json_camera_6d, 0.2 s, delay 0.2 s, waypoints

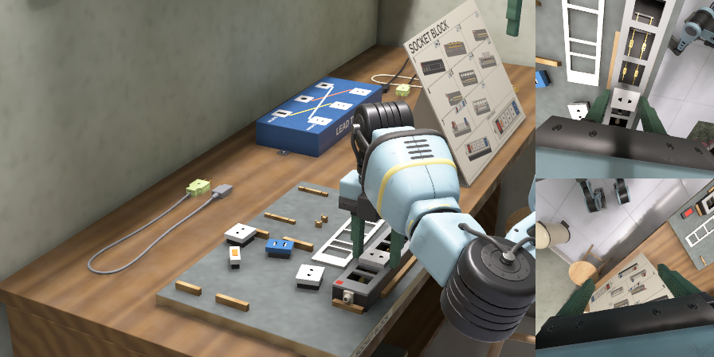R 475 -272 1543, 0 91 42, -85 22 -47, 110. L 165 114 1332, 1 90 43, 86 21 -46, 50. Base. Camera 733, 0 -91 -42
{"right": {"position": [0.475, -0.272, 1.543], "rotation": [0.520, 0.359, -0.775, -0.854, 0.224, -0.469], "gripper": 0.110}, "left": {"position": [0.165, 0.114, 1.332], "rotation": [0.511, -0.370, 0.776, 0.860, 0.214, -0.464], "gripper": 0.050}, "base": [0.000, 0.000, 0.000]}

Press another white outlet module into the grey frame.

{"right": {"position": [0.475, -0.272, 1.542], "rotation": [0.520, 0.360, -0.774, -0.854, 0.224, -0.470], "gripper": 0.110}, "left": {"position": [0.165, 0.096, 1.323], "rotation": [0.512, -0.369, 0.776, 0.859, 0.222, -0.461], "gripper": 0.050}, "base": [0.001, 0.000, 0.000]}
